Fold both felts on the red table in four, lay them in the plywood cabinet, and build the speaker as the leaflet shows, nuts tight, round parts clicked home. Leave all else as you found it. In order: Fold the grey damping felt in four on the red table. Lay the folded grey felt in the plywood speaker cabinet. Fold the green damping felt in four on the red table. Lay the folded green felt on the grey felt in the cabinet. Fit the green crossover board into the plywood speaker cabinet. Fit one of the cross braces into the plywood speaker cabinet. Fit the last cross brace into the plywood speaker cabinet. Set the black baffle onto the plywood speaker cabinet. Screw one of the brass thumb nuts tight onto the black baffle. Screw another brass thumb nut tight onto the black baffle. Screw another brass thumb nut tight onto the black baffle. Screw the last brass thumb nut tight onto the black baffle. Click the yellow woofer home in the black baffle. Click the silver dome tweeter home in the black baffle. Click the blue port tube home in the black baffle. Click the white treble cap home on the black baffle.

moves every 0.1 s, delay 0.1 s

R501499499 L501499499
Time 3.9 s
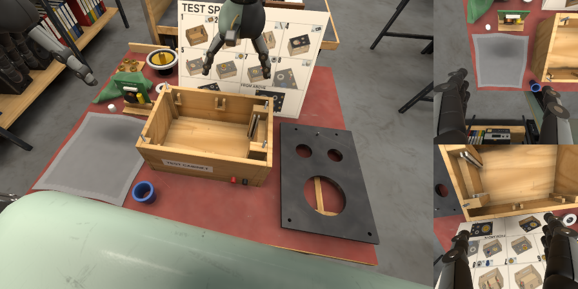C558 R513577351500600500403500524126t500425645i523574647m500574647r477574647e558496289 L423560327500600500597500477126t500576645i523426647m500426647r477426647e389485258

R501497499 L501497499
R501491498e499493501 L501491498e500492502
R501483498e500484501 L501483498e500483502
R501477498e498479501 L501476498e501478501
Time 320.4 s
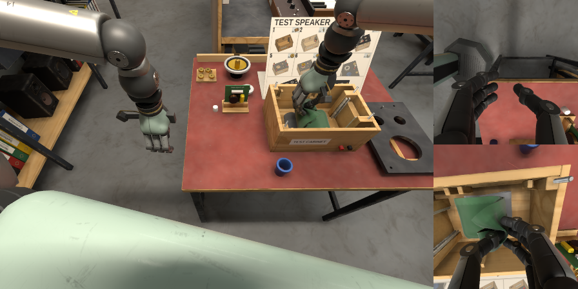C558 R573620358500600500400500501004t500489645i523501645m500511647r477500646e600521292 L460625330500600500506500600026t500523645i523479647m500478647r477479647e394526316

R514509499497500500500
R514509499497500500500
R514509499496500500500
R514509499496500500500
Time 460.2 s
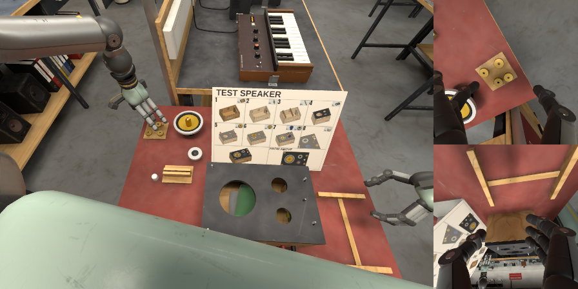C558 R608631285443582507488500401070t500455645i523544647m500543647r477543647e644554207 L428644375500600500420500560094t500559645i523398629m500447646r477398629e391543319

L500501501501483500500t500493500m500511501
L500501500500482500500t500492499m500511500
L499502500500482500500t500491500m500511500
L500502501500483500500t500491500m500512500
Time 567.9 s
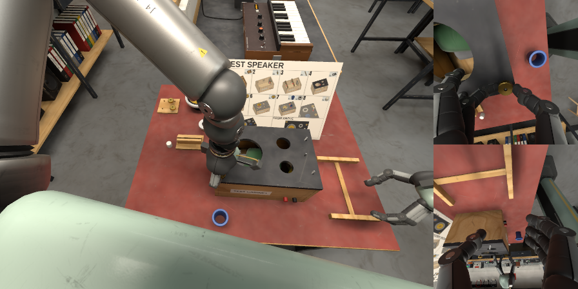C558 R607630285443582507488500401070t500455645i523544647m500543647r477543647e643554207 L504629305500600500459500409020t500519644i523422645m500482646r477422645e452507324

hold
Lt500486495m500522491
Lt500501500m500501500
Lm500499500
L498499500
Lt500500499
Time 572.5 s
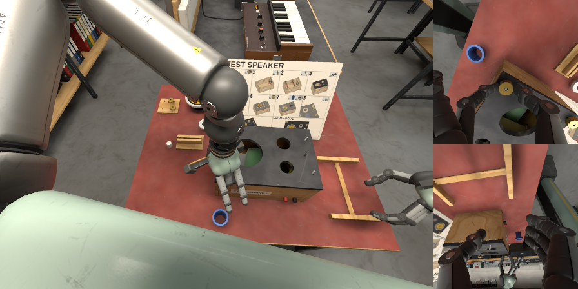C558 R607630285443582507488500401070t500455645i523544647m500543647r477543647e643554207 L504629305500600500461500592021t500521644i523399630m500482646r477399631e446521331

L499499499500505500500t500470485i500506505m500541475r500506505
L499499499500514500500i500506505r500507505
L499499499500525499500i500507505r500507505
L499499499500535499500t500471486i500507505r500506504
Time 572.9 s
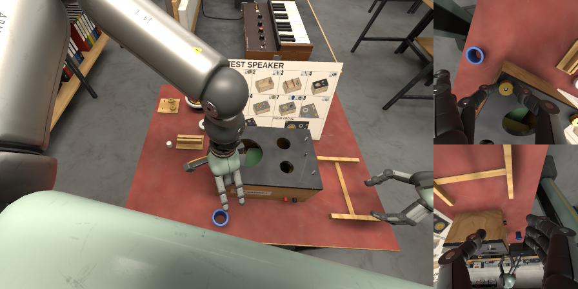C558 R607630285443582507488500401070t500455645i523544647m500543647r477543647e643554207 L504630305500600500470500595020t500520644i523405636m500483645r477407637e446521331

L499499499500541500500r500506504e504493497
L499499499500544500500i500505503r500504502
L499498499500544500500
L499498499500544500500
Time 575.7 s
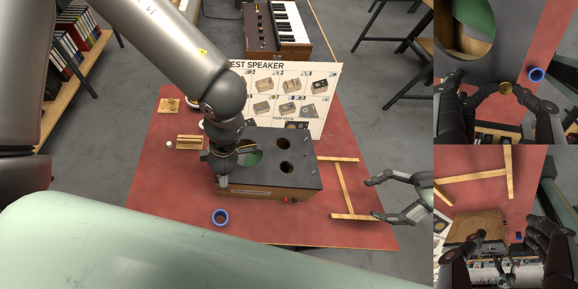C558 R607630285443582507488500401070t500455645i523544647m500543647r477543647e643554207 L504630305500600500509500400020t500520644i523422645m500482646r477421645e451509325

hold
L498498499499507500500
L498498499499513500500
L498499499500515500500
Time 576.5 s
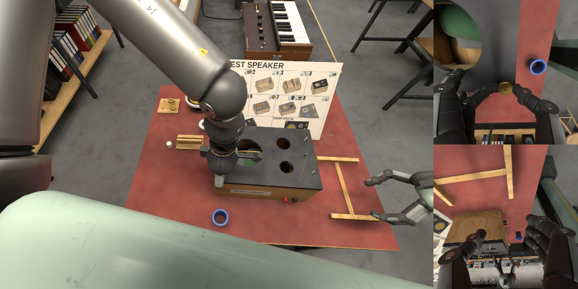C558 R607630285443582507488500401070t500455645i523544647m500543647r477543647e643554207 L504630305500600500482500402020t500520644i523422645m500482646r477421645e452508325

hold
hold
L499499499500501499500
hold
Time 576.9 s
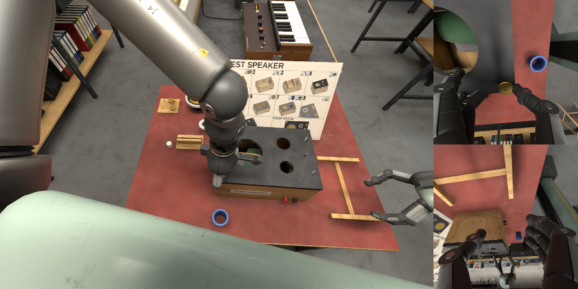C558 R607630285443582507488500401070t500455645i523544647m500543647r477543647e643554207 L504630305499600500475500403020t500520644i523422645m500482646r477421645e452508325

L499498499500503500500
L499498499500507500500
L499499499500511500500
L498499499500512500500
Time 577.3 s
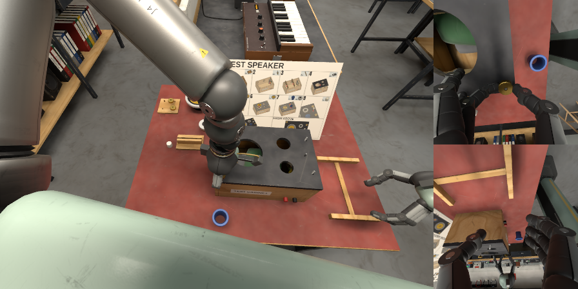C558 R607630285443582507488500401070t500455645i523544647m500543647r477543647e643554207 L504630305500600500471500404020t500520644i523422645m500482646r477421645e452508325

L498498499500509500500
hold
L499499499
hold
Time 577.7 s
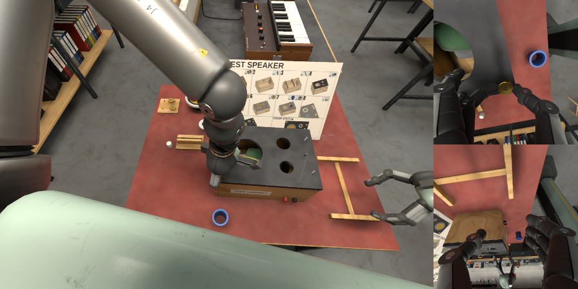C558 R607630285443582507488500401070t500455645i523544647m500543647r477543647e643554207 L504630305500600500461500408020t500520644i523422645m500482646r477421645e452508324

hold
Lt500485494m500524490
L499499498t500501500m500501500
Lm500499500
L498499498499498500500
L498499498499481500500t500501500e499501501
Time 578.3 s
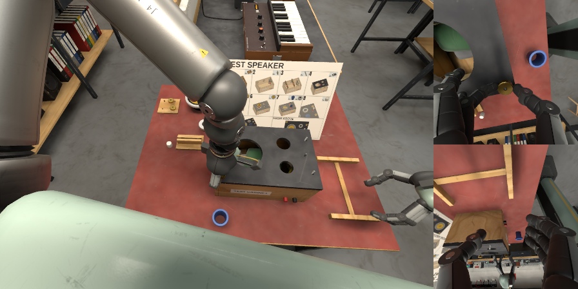C558 R607630285443582507488500401070t500455645i523544647m500543647r477543647e643554207 L504629304500600500461500408024t500521644i523422645m500479647r477421645e452508324

L499500499500462500500m500501499
L499500499501454500500t500503500m500499499
L499500499501455500500
L498499499500472500500e498502501
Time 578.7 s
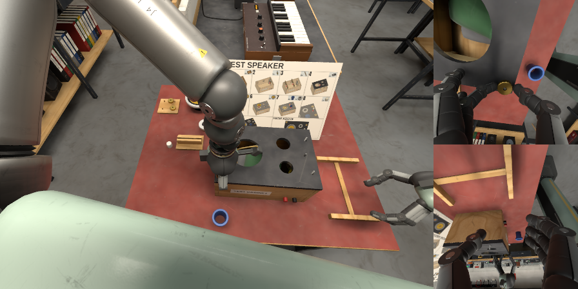C558 R607631285443582507488500401070t500455645i523544647m500543647r477543647e643554207 L504630304500600500515500401028t500523644i523422645m500477646r477421645e451509326

L499499499500490500500
L499499499t500501500i500488494m500499500r500489494
Lt500501500i500486492r500486492
Lt500500501i500478485m500500501r500479485
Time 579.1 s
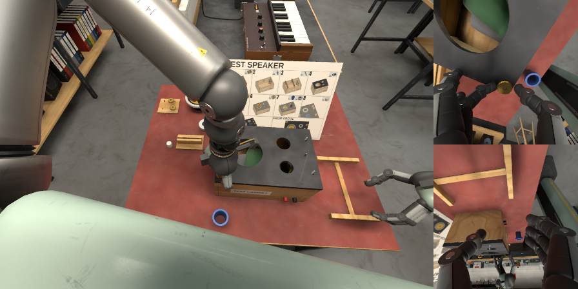C558 R607630285443582507488500401070t500455645i523544647m500543647r477543647e643554207 L504629304500600500531500405030t500524644i523416642m500477646r477415642e451510326

Lt500496501m500504501
Lt500492501m500508501
Lt500495500m500505500
Lt500494500m500500499
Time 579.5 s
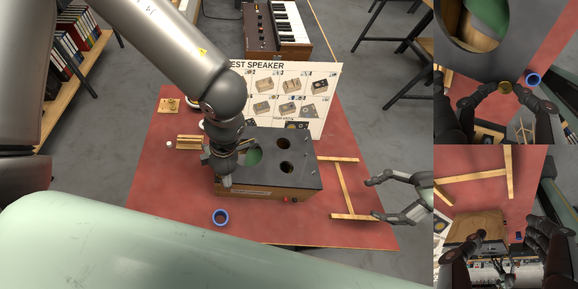C558 R607630285443582507488500401070t500455645i523544647m500543647r477543647e643554207 L504629304500600500531500405024t500521645i523399630m500479648r477398630e451510326

Lt500484493i500501501m500526488r500502502
Lt500469483i500503503m500546471r500505504
Lt500460472i500505504m500557452r500506505
Lt500461473i500506505m500556453r500506505
L499499500500503499500i500506505r500506505
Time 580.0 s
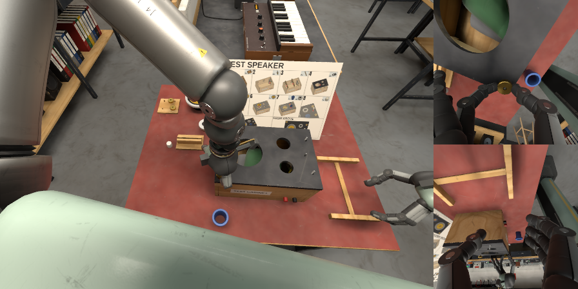C558 R607630285443582507488500401070t500455645i523544647m500543647r477543647e643554207 L504630304499600500531500405019t500517644i523402632m500481646r477402633e451510326

L499499500500507499500i500506505r500507505
L499499500500512500500t500462474i500507504r500507504
L499499500500515500500i500507504r500507504
L499499500500513500500i500507504r500507504
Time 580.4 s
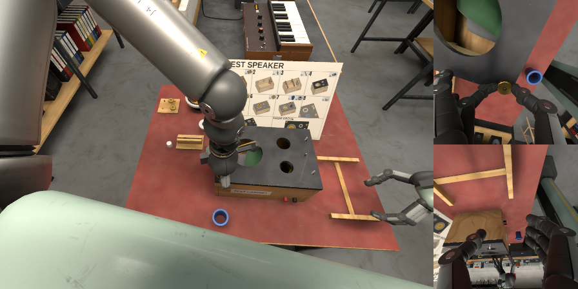C558 R607630285443582507488500401070t500455645i523544647m500543647r477543647e644554207 L504630304500600500519500402019t500517644i523410638m500481646r477411639e451510326

L499499500500510500500i500507504r500507504
Li500506503r500507504
Li500506503r500507503
Li500505503
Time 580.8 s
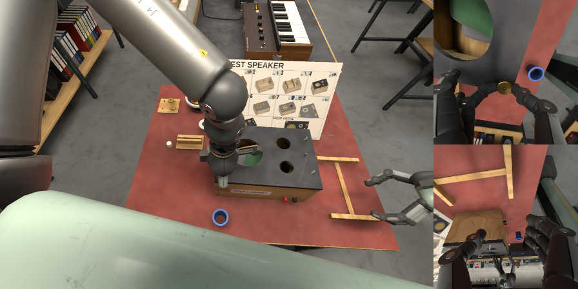C558 R607630285443582507488500401070t500455645i523544647m500543647r477543647e643554208 L504630304499600500509500400019t500517644i523417642m500481646r477419644e452509326

hold
L499499500499503499500
L499499500499505499500
L499499500500508500500
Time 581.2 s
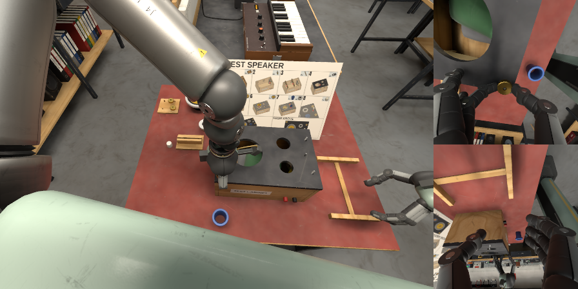C558 R607630285443582507488500401070t500455645i523544647m500543647r477543647e643554208 L504630304500600500507500400019t500518644i523421645m500481646r477423645e451509326

L499499500500513500500
L499499500500516500500
L499499499500514500500
L499499499500511499500
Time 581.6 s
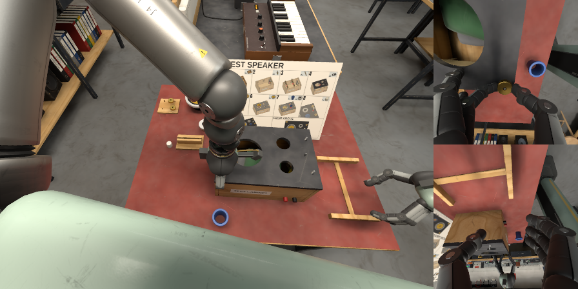C558 R607630285443582507488500401070t500455645i523544647m500543647r477543647e643554208 L504630304499600500491500400019t500518644i523422645m500481646r477423645e451509325

L499499500499507499500
hold
hold
L503498498500501500500
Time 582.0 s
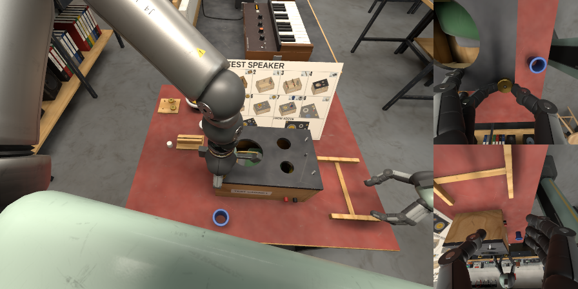C558 R608630285443582507488500401070t500455645i523544647m500543647r477543647e644554207 L503630305500600500483500401018t500517644i523422645m500482646r477423645e451509325

hold
hold
L502498499t500470483i500501500m500547469
L502497499t500489495i500501500m500519493
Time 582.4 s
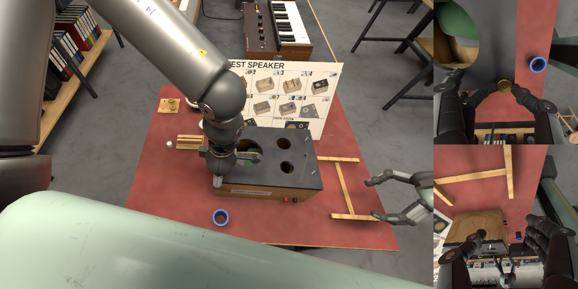C558 R608630285443582507488500401070t500455645i523544647m500543647r477543647e644554207 L503630304499600500483500402018t500517644i523422645m500481646r477423645e452508325

Lt500501500i500499500m500500501
Li500499500
L501494499m500500499
L501490499t500499499m500500499e497492496
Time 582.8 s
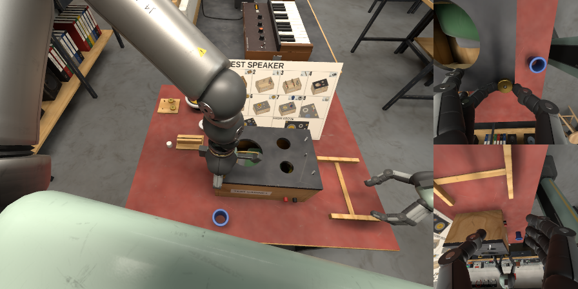C558 R607630285443582507488500401070t500455645i523544647m500543647r477543647e644554207 L503629304499600500482500402024t500520645i523421645m500479647r477423645e451508325

L499485500t500502499i500499499m500499499r500498499e493488494
L496481503t500507500i500491495m500494500r500491495e488487493
L494479508t500509501i500486492r500486493e483487492
L493479511i500484490m500495500r500482490
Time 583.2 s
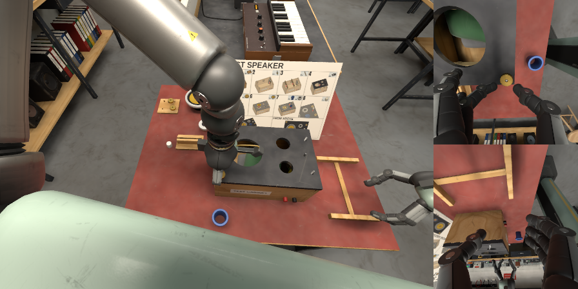C558 R607630285443582507488500401070t500455645i523544647m500543647r477543647e643554207 L503622306500600500483500402030t500523644i523417642m500476647r477418642e448504323

L495487507i500486490r500488492
L498495502i500490492r500490492
Li500493495
Lt500501500i500496497r500495496
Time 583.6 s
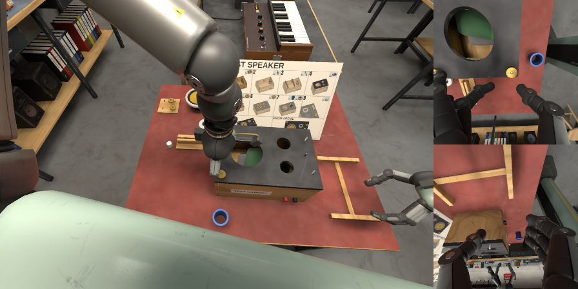C558 R607630285443582507488500401070t500455645i523544647m500543647r477543647e644554207 L502617309500600500483500402038t500528645i523401632m500473647r477401632e443500320

hold
hold
L497500499
hold
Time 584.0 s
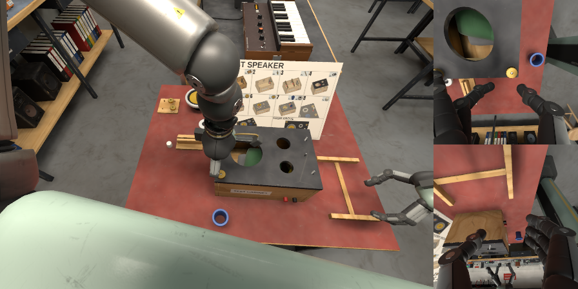C558 R607630285443582507488500401070t500455645i523544647m500543647r477543647e643554207 L501617308500600500483500402039t500529645i523398629m500472647r477398629e443500320

hold
L499500499
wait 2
B500500495
B500500481
B500500463
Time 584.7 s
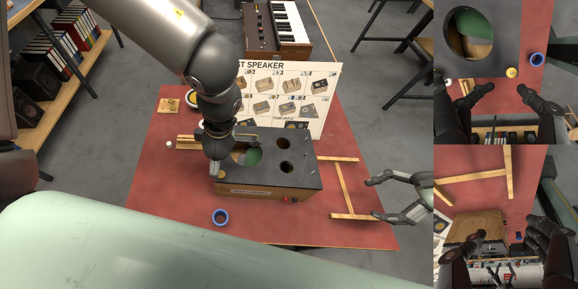C558 R607630285443582507488500401070t500455645i523544647m500543647r477543647e644554207 L501618308500600500483500402039t500529645i523398629m500472647r477398629e443500320

B500500451
B500500450
B500500459
B500500475
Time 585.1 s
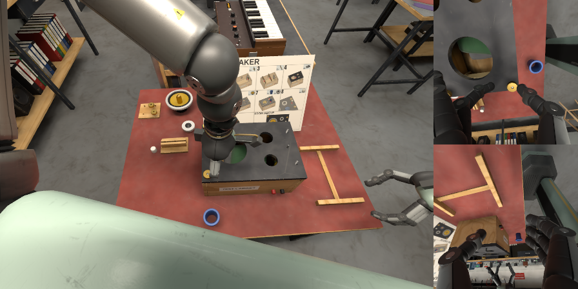C558 R607630285443582507488500401070t500455645i523544647m500543647r477543647e643554207 L501618308500600500483500402039t500529645i523398629m500472647r477398629e443500320

hold
hold
hold
hold
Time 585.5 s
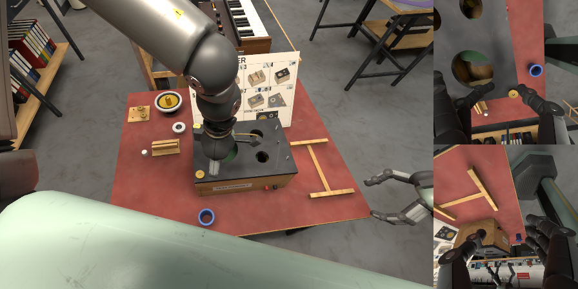C558 R607630285443582507488500401070t500455645i523544647m500543647r477543647e643554208 L501618309500600500483500402039t500529645i523398629m500472647r477398629e442500320

hold
hold
hold
hold
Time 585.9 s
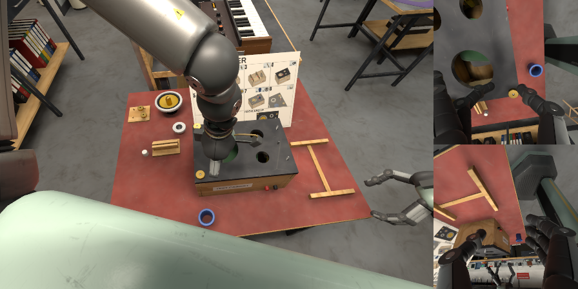C558 R607630285443582507488500401070t500455645i523544647m500543647r477543647e643554207 L501618308500600500483500402039t500529645i523398629m500472647r477398629e442500320

L495499502500496500500
L492498505500492500500
R499499499 L489498509500487500500
L485498512500483500500
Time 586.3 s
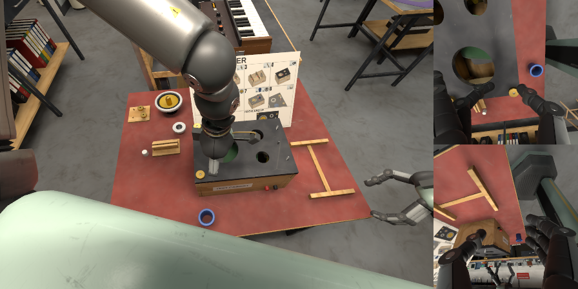C558 R607630285443582507488500401070t500455645i523544647m500543647r477543647e643554207 L500617310500600500488500401039t500529645i523398629m500472647r477398629e441501320

L484498513500482500500
L483498514501481500500
L483498514501481500500
L483498514500482500500
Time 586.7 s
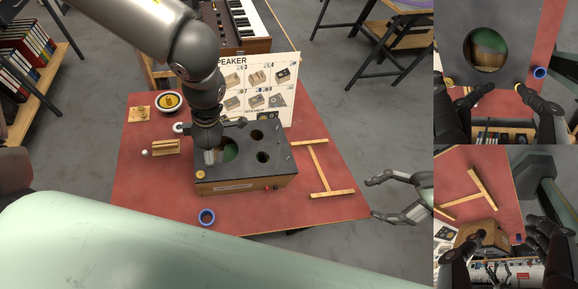C558 R607630285443582507488500401070t500455645i523544647m500543647r477543647e644554207 L494617316500600500515500401039t500529645i523398629m500472647r477398629e432502320

L483499514500482500500
L482499515501481500500
L482499516501481500500e478513502
L482499515500482500500e478514502
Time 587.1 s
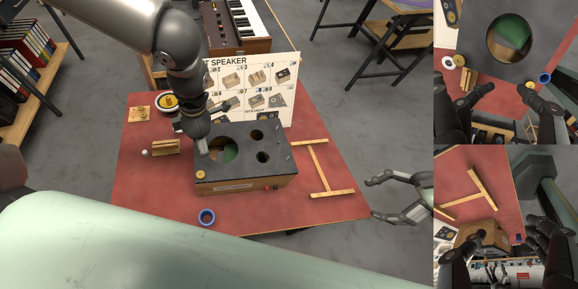C558 R607630285443582507488500401070t500455645i523544647m500543647r477543647e644554207 L487616322500600500543500410039t500529645i523398629m500472647r477398629e423504320

L481500515500482500500
L482499516501482500500e481511500
L482499517501482500500e480516501
L481499516500482500500e482514499
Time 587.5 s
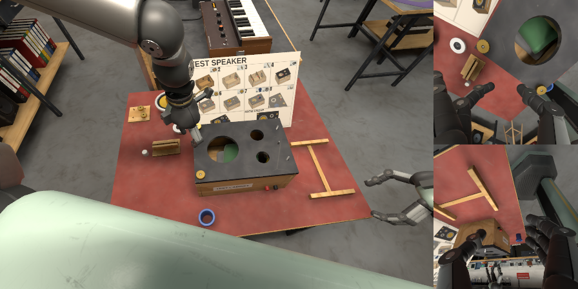C558 R608630285443582507488500401070t500455645i523544647m500543647r477543647e644554207 L479616330500600500566500425039t500529645i523398629m500472647r477398629e414509320

L480499517500482500500
L480500517501482500500
L479501517501481501500
L478501518500481501500
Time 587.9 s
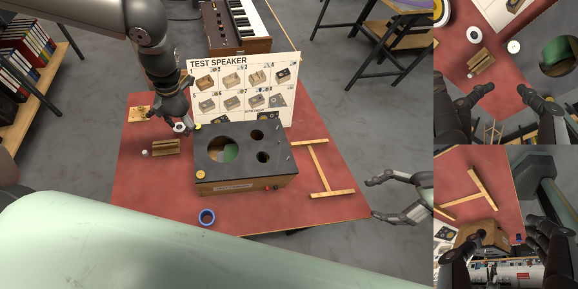C558 R608630285443582507488500401070t500455645i523544647m500543647r477543647e644554207 L471616337500600500584500446039t500529645i523398629m500472647r477398629e406514319

L477502519500482500500
L476504520501482500500
L475506521501482500500
L474506522500481500500
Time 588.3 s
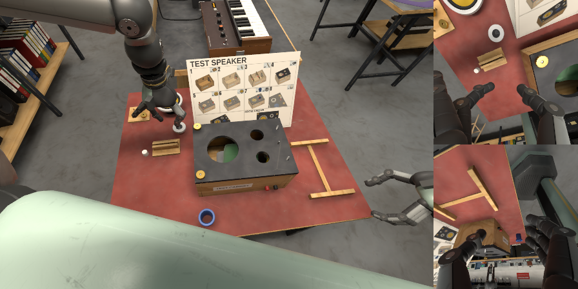C558 R608630285443582507488500401070t500455645i523544647m500543647r477543647e644554207 L461617346500600500596500472039t500529645i523398629m500472647r477398629e400517317

L473507521500481500500e493506498
L473509522501482500500
L474509522501482500500
L474510522501481500500e493519502
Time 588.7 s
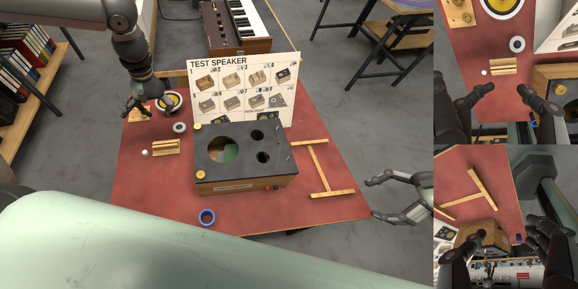C558 R608630285443582507488500401070t500455645i523544647m500543647r477543647e644554207 L450621356500600500600500500039t500529645i523398629m500472647r477398629e395521316

L474511522500482501500e494519503
L475512521500482501500e498514504
L477512521501482500500e501508504
L477513520501482500500e501509504
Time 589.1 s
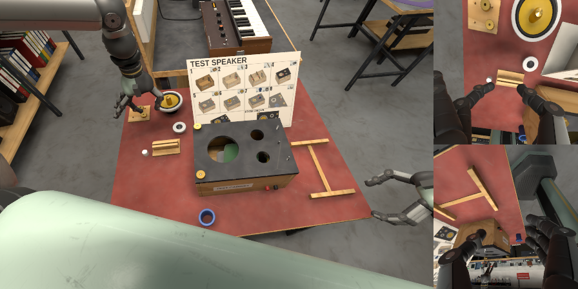C558 R608630285443582507488500401070t500455645i523544647m500543647r477543647e644554207 L439626366500600499596500528039t500529645i523398629m500472647r477398629e393528316

L479513519501482500500
L480513519501481500500
L483513517501482501500e503517507
L485514515500482501500
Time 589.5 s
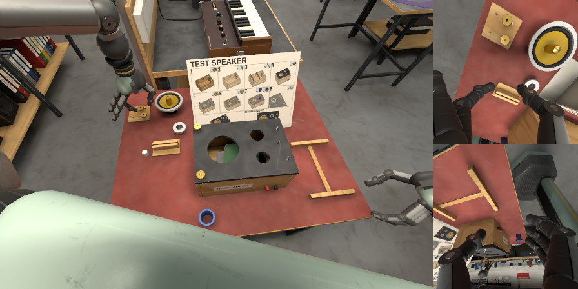C558 R608630285443582507488500401070t500455645i523544647m500543647r477543647e644554207 L430632375500600500584500554039t500529645i523398629m500472647r477398629e393532318

L486515514500481500500
L488515514501482500500
L489516513501482500500
L490519512501481500500
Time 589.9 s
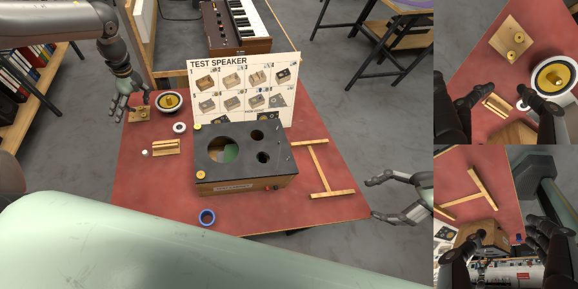C558 R608630285443582507488500401070t500455645i523544647m500543647r477543647e644554207 L424639382500600499566501575039t500529645i523398629m500472647r477398629e395539321

L491521511501482500500
L491523511501482500500
L492524510500482500500
L493523509500482500500
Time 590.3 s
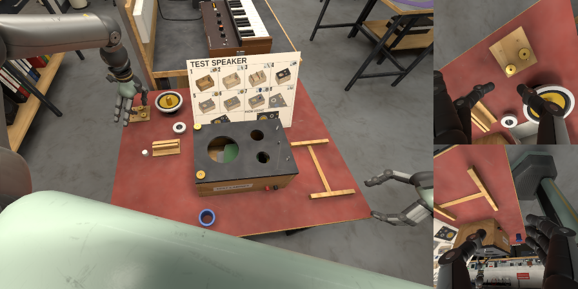C558 R608630285443582507488500401070t500455645i523544647m500543647r477543647e644554207 L420648388500600500543500590039t500529645i523398629m500472647r477398629e398545324

L495519507501486500500
L497514504501490500500
L498506501501495500500
L499501499
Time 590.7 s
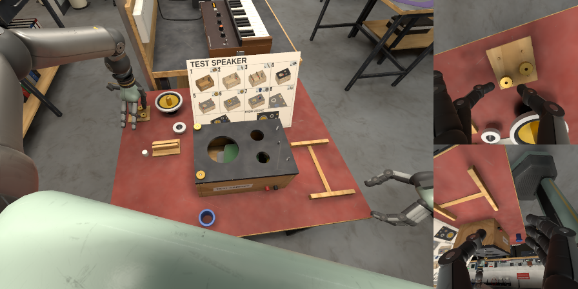C558 R608630285443582507488500401070t500455645i523544647m500543647r477543647e644554207 L418657391500600500522500598039t500529645i523398629m500472647r477398629e402552326

hold
L500499500500500500500
hold
hold
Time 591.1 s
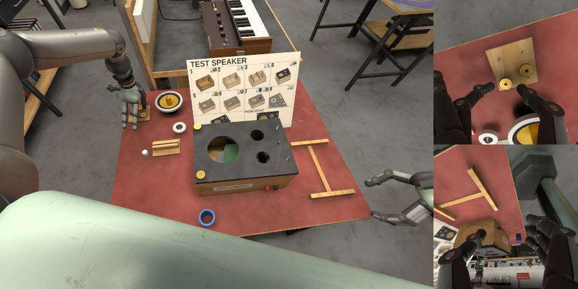C558 R608630285443582507488500401070t500455645i523544647m500543647r477543647e644554207 L418658391500600500521500598039t500529645i523398629m500472647r477398629e402552326

hold
hold
L500498498
hold
L500499499
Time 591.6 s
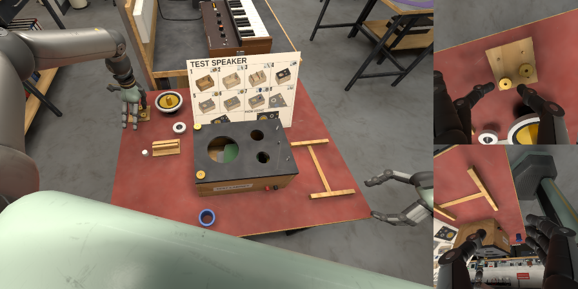C558 R608630285443582507488500401070t500455645i523544647m500543647r477543647e644554207 L418658391500600500521500598039t500529645i523398629m500472647r477398629e402552326

hold
hold
L501502499
L503505499
L503508499
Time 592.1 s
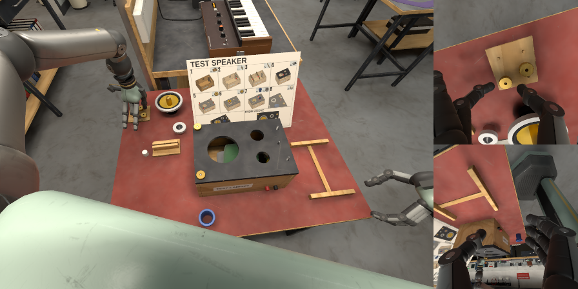C558 R608630285443582507488500401070t500455645i523544647m500543647r477543647e644554207 L419658391500600500521500598039t500529645i523398629m500472647r477398629e402553327

L501510499
L500509499
L500506499
L500503499
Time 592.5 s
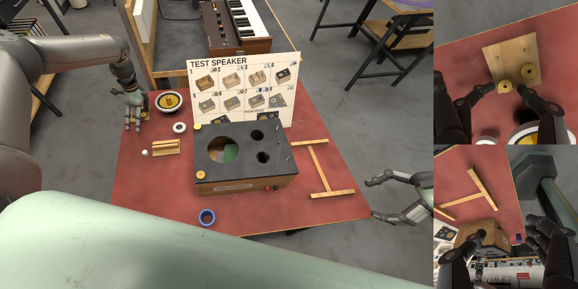C558 R608630285443582507488500401070t500455645i523544647m500543647r477543647e644554207 L419662391500600500521500598039t500529645i523398629m500472647r477398629e404555327

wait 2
Lt500499500m500502500
Lt500495500m500505500
Lt500492500m500508500
Lt500489500m500510500
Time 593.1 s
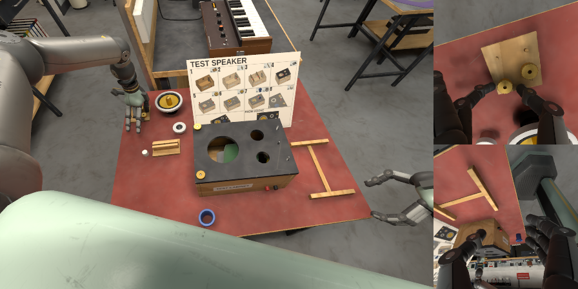C558 R608630285443582507488500401070t500455645i523544647m500543647r477543647e644554207 L419663391500600500521500598034t500527645i523398629m500475647r477398629e404556327

Lt500497499m500504499
Lt500492497i500503502m500513495r500504503
Lt500486494i500506505m500524489r500506505
Lt500481492i500506505m500529486r500506505
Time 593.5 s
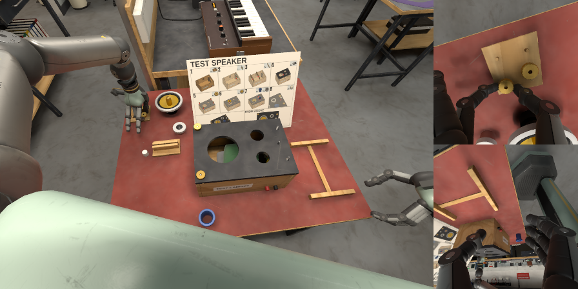C558 R608630285443582507488500401070t500455645i523544647m500543647r477543647e644554207 L419663391500600500521500598022t500521644i523400631m500481646r477400631e404555327

Li500506505m500527487r500506505
Lt500481492i500506505m500528487r500506505
Li500507505r500507505
Li500507504r500507504
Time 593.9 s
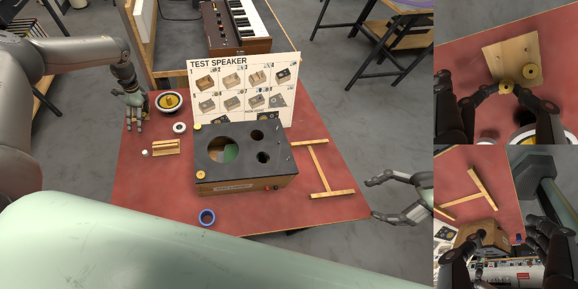C558 R608630285443582507488500401070t500455645i523544647m500543647r477543647e644554207 L419663391500600500521500598020t500520644i523406637m500483645r477407637e404556327

Lr500504503
Li500505503r500505503
L499496499i500507504r500505503
L499493499i500507504r500502501
